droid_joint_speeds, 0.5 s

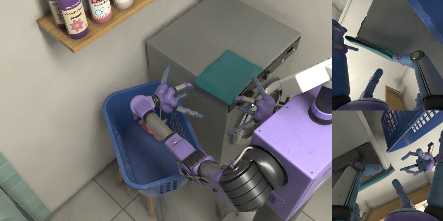R joints -47 6 131 38 -23 -42, 423 -213 861, 89 22 -39, 29 37 88, 45, tips 0 -32 179, 146 0 158, 0 32 178, -146 0 158. L joints 32 -9 53 96 -107 -77, 639 -85 868, -7 -93 -36, 32 32 -89, 45, tips 0 32 179, 140 0 163, 0 -32 179, -147 0 157. Camera -157 644 2226, 47 -35 -81, -65 -76 -5

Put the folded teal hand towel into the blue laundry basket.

[0.00, 0.00, 0.00, 0.00, 0.00, 0.00, 0.77, 0.000, 0.000, 0.000, 0.000, 0.000, 0.000, 0.000, 0.000, 0.000, 0.000, 0.000, 0.000, 0.25, -0.08, -0.49, -0.06, 0.08, -0.36, 0.77, 0.000, 0.000, 0.000, 0.001, 0.000, 0.000, 0.000, 0.000, 0.000, 0.000, 0.000, 0.000]
